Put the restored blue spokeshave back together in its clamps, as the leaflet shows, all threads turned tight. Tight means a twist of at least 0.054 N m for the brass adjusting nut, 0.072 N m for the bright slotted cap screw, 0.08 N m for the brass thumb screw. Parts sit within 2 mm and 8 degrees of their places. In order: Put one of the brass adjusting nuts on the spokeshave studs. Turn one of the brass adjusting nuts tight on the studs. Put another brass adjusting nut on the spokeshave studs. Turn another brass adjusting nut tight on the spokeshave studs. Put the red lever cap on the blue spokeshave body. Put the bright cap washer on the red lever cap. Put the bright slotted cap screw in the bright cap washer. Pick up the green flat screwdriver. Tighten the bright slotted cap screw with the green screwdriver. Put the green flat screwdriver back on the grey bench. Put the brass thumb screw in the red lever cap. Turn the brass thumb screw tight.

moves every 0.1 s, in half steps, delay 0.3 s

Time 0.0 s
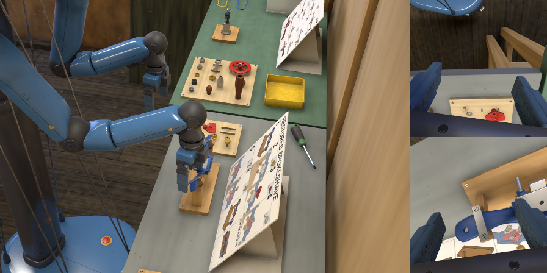C540 R501759509500600500539500592094e423717505 L470759598500600500539500592094e395725604

hold
R503492498
R508480497
R515466483
R522454463
R517464434
R507488404
R496508390
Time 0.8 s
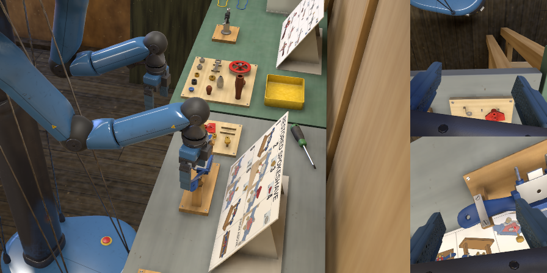C540 R503753506500600500539500592094e425715504 L470759598500600500539500592094e395725603

R492516388
R492522388
R491524391
R492522398
R491520406
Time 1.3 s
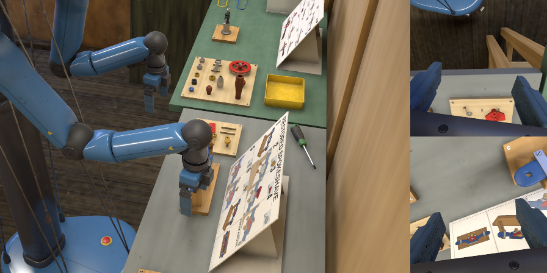C540 R504753478500600500539500592094e428714494 L470759598500600500539500592094e395725603

R492516428
R496510452
R499504476
hold
hold
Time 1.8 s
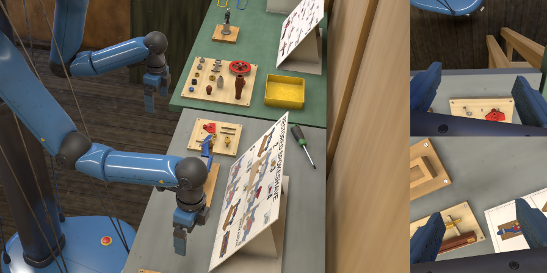C540 R501759453500600500539500592094e428711483 L470759598500600500539500592094e395725603

hold
hold
B496502498
B486506494
B474512488
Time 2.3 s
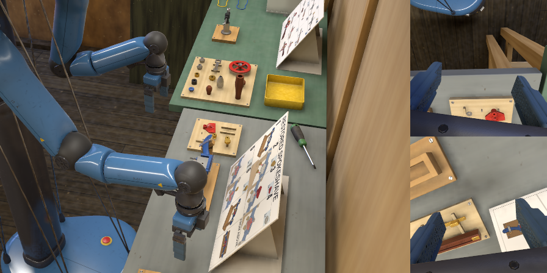C540 R501759451500600500539500592094e428711482 L470759598500600500539500592094e395725603

B464517483
B456520480
B453521478
B456520479
B462518482
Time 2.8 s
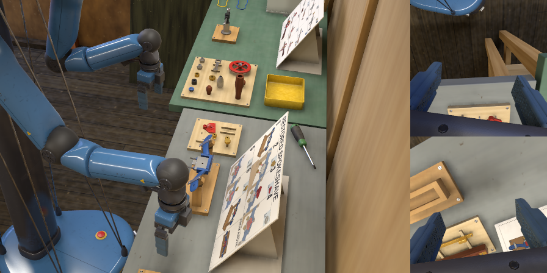C540 R488760456500600500543500590094e418711489 L463759604500600501543500590094e389725611

B471513486
B483508491
hold
hold
hold
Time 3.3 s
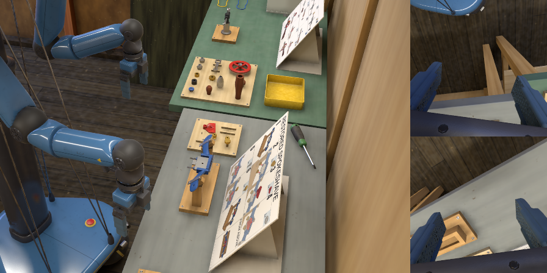C540 R464758468500600500549500587094e396711505 L450759617500600500549500587094e376725629

hold
hold
hold
hold
hold
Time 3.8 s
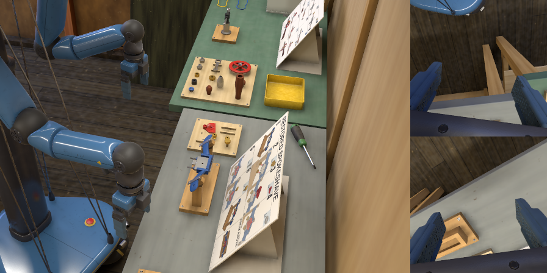C540 R464759467500600500549500587094e395711506 L450759616500600500550500587094e376725630

hold
hold
L512506496500502500500
L525512490500506500492
L548518480500512500500
